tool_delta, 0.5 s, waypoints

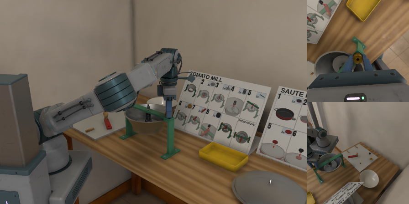R 60 470 1099, 1 100 0, 4 0 -100, 29. Camera 656, 0 36 93, 100 0 0

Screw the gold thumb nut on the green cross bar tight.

R500500500499500637471
